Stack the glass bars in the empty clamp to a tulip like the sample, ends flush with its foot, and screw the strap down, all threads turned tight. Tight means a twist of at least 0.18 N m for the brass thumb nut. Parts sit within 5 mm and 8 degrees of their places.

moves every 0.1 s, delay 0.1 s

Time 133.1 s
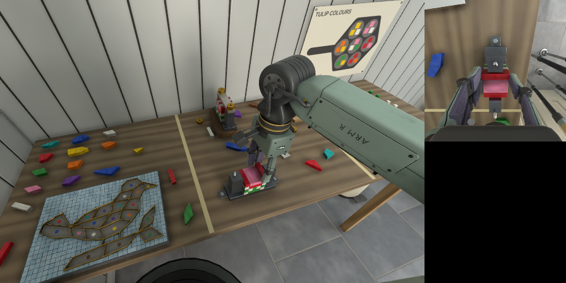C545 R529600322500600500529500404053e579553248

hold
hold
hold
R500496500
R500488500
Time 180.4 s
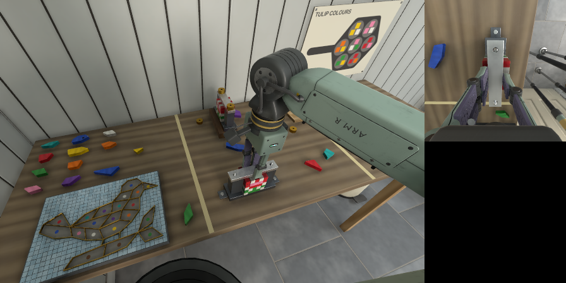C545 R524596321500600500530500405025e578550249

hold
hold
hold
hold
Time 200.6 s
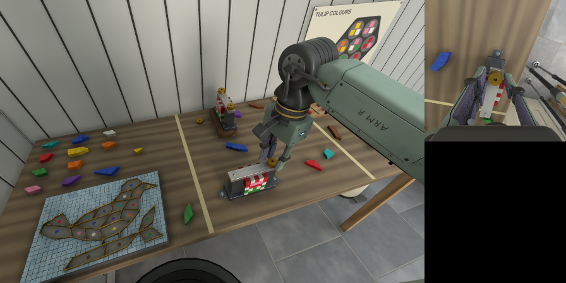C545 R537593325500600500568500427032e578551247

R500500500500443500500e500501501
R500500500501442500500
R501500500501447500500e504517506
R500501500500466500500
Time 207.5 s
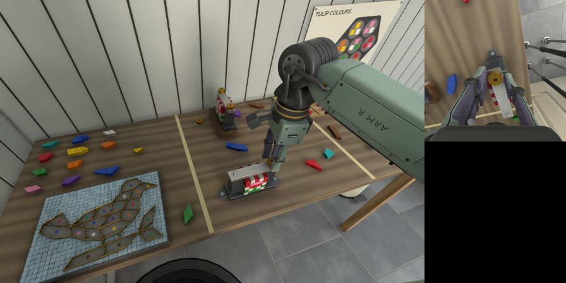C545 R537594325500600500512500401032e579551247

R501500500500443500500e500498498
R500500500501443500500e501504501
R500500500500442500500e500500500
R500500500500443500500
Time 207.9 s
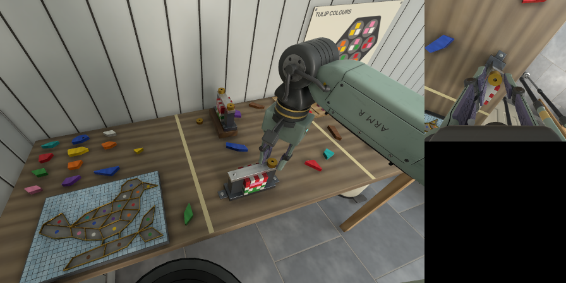C545 R537594325500600500587500451032e579552247

R500500500500447499500e502508504
R500501500500465500500
R500500500
R500500500500498500500
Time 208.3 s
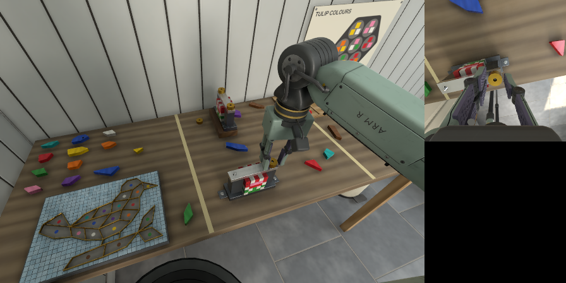C545 R537594325500600500599500510032e579555248

hold
R500500500500500500484
hold
R500499500
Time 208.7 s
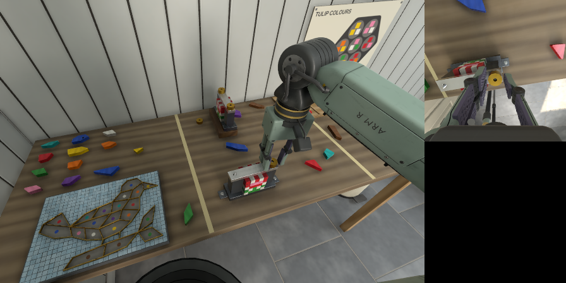C545 R537594325500600500599500511029e579555248

Re499496499
hold
hold
hold
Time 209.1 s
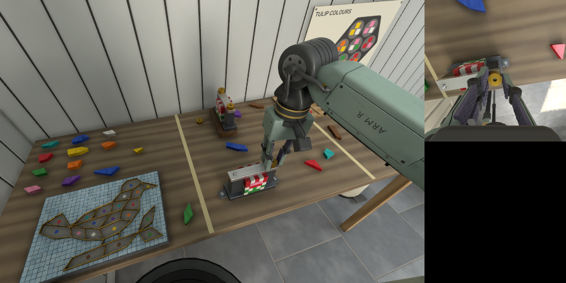C545 R537594325500600500599500511024e579554248

hold
R500499500500504500500
R500499500500523500490
R500499500500544500500
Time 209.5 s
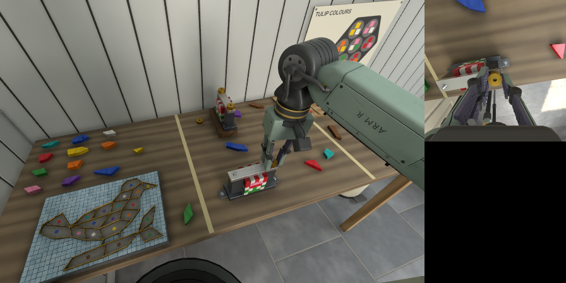C545 R537594325500600500600500505024e579552247

R500499500500556500500e492473490
R500499500500557500500
R500499500500557500500e495486495
R500499500500557500500e498495498
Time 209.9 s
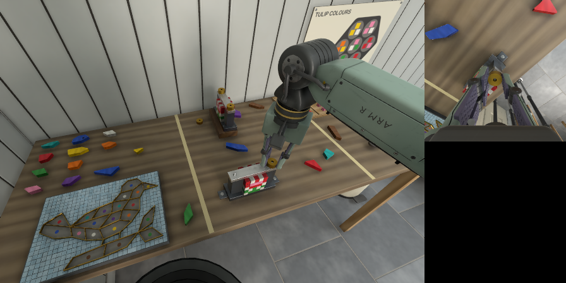C545 R537594325500600500574500433024e576544244

R500499500500558500500e500500500
R499499500500558500500e501502500
R500500500500558500500e499499500
R500500501500557500500e500501501
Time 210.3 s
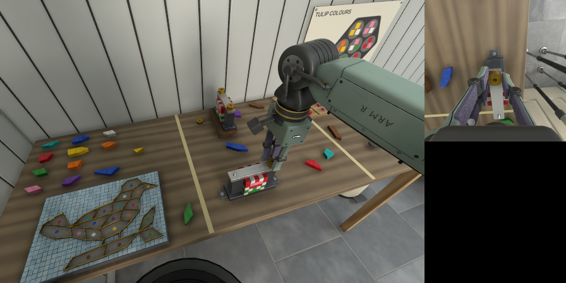C545 R537594324500600500511500401024e576544244

R500500501500557500500e500500501
R500500501500558500500e501501501
R500500501500558500500e501502501
R500500501500559500500e500499500
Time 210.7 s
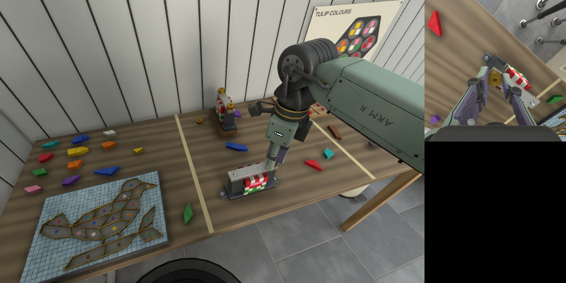C545 R537594324500600500427500432024e576544244

R500500501500558500500e501502501
R500500501500557500500e500500500
R500500501500557500500e500500500
R500500501500558500500e501502500
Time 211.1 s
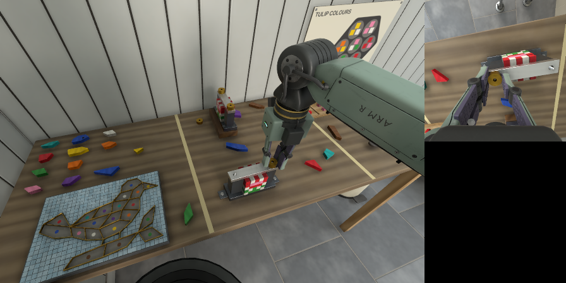C545 R537594325500600500400500509024e576543244

R501500501500557500500e500499500
R501500501500558500500e501502501
R501500500501557500500e499497498
R501500500501557500500e500500499
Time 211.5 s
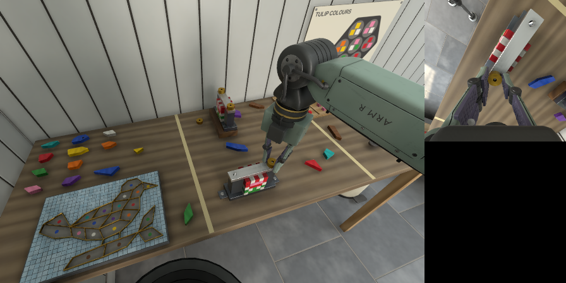C545 R537594325500600500439500579024e576543244

R501500500500558500500e499498498
R501500500500558500500e500501500
R501500500500557500500e501502500
R500500500500553500510e500499499
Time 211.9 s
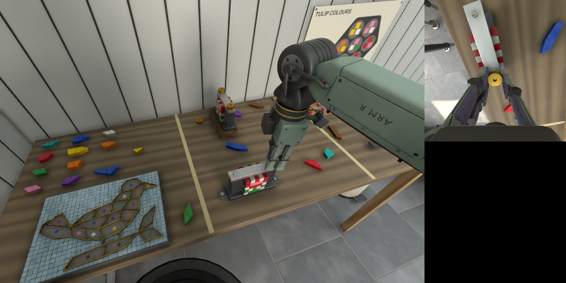C545 R537594325500600500508500600024e576543244

R500500500500534500508
R500500500500513500500
hold
R500500500500496500500
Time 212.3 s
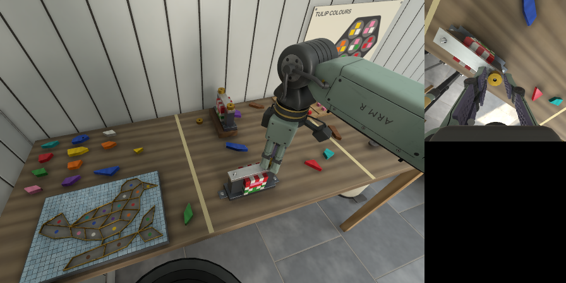C545 R537594325500600500556500583032e575542244

R500500500500477500500e506514504
R500500500500456500500
R500500500500444500500
R500500500500443500500e504513504
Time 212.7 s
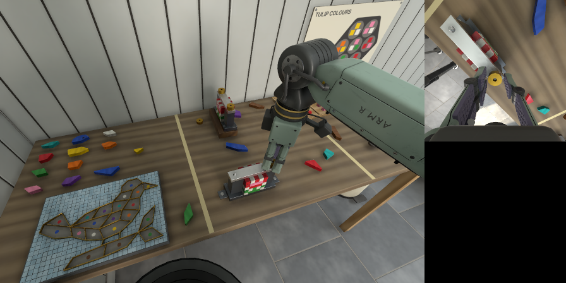C545 R537594325500600500518500598032e578550246

R500500500500442500500e502508503
R500500500500443500500e500500500
R500500500500442500500e500500500
R500500500500443500500e499497499
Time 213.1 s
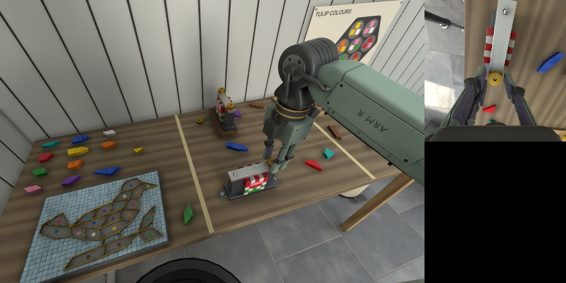C545 R537594325500600500438500579032e578551247

R500500500500444500500e501502500
R500500500500442500500e500500501
R499500500501442500500e499498500
R500500500501443500500e500500499
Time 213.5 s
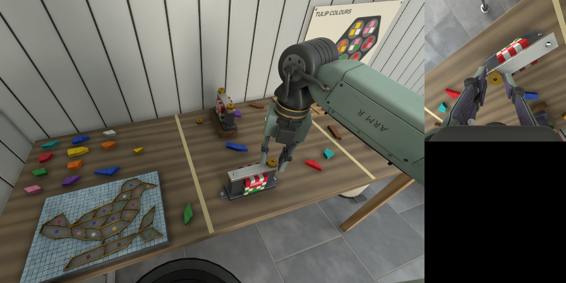C545 R537594325500600500402500518032e579551247

R500500499500443500500e500500499
R500500500500443500500e500501501
R500500500500442500500e499497499
R500500500500443500500e501503501
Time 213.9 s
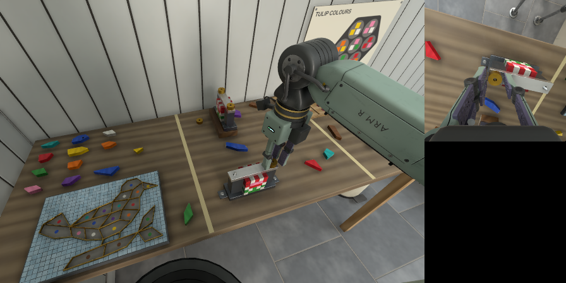C545 R537594325500600500420500439032e578551247

R500500500500442500500e500500500
R500500500500442500500e501502500
R501500500500443499500e500498498
R500500500500442500500e501502500
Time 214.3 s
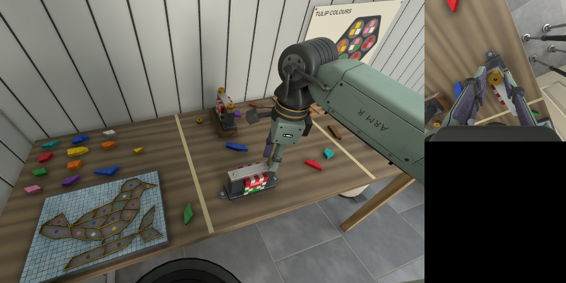C545 R537594325500600500501500400032e579551247

R500500500500442500500e500499499
R500500500500443500500e500498498
R500500500500442500500e500500500
R500500500500444500500e500500500
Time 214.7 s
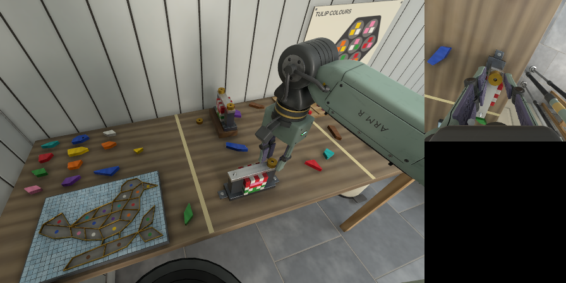C545 R537594325500600500576500435032e579551247

R500500500500444500500e501503501
R500500500500447500500
R500500500500464500500
hold
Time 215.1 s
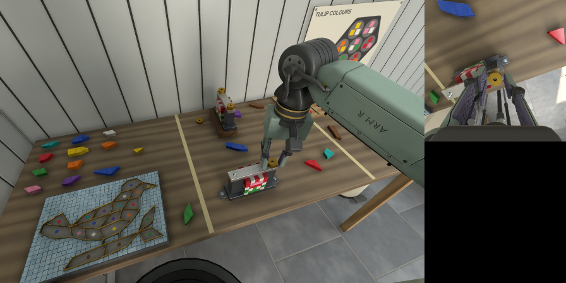C545 R537594325500600500600500499032e579553248

R500500500
hold
R500500500500500500468
R500500500
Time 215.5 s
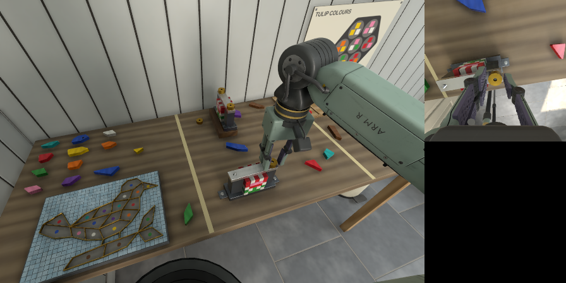C545 R537594325500600500599500510032e580555248

hold
hold
hold
hold
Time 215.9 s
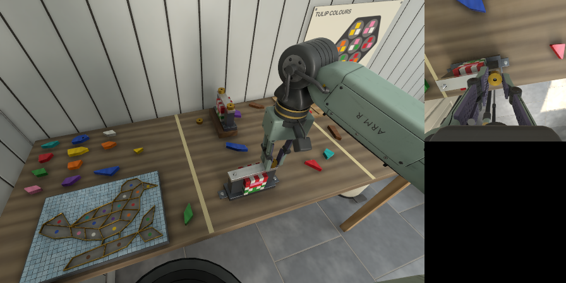C545 R537594325500600500599500511024e580555248

hold
hold
R500500500500504500500
R500500500500522500500e497487494
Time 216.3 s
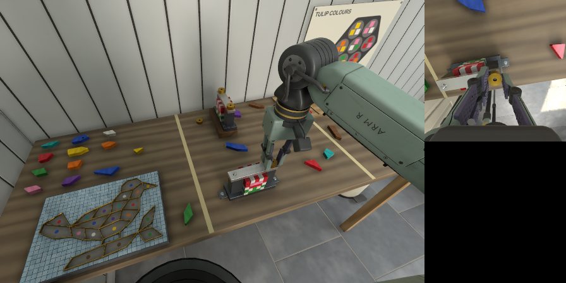C545 R537594325500600500600500508024e579555248

R500500500500542500500
R500500500500554500500
R500500500500556500500e492475490
R500500500500556500500e494483494
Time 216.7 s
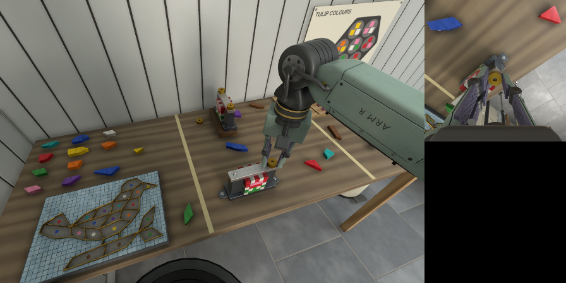C545 R537594325500600500582500443024e577546245

R500500500500555500500e497492497
R500500500500556500500e501502501
R500500500500556500500
R500500501500556500500e500500500
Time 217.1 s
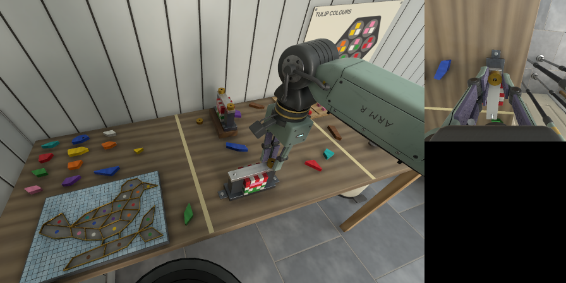C545 R537594324500600500516500401024e576543244

R500501501500555500500e500501500
R500501501500556500500e501503501
R500501501500555500500e502503500
R500501501500555500500e500500500
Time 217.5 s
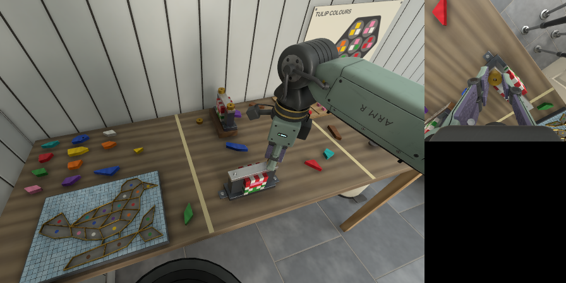C545 R537594325500600500449500414024e576543244

R500501501500556500500e500499500
R500501501500555500500e500498498
R500501501500556500500e502503500
R500501501500555500500e501502500
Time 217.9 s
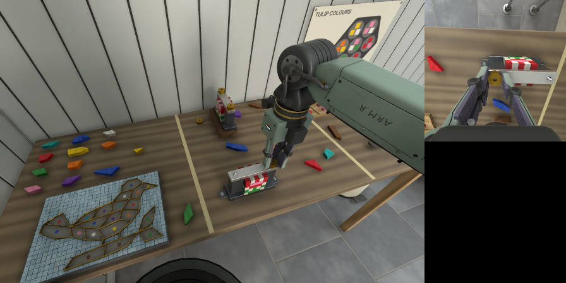C545 R537594325500600500401500487024e576544244

R500501501500555500500e501502500
R500501501500556500500e502503499
R501501501500556500500e501501499
R501501500500555500500e500500499
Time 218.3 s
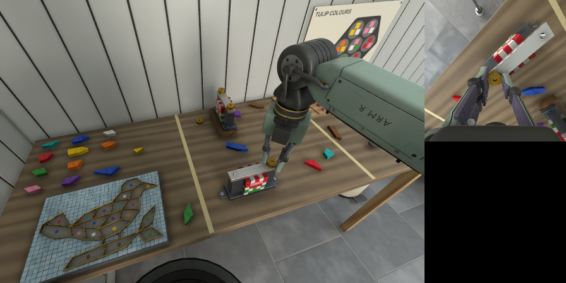C545 R537594325500600500415500553024e576544244

R501501500500556500500e499498498
R500501500500556500500e501502500
R500501500500557500500e499497498
R500501500500556500500e500499499
